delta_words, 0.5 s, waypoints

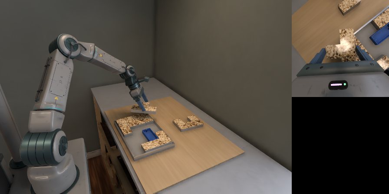R -6 522 928, 44 90 -6, -15 1 -99, 98. Base. Camera 628, 0 45 89, 100 0 0

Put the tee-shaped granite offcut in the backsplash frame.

R left 17 down 1 near 159 cw 36 close 10 B500500500
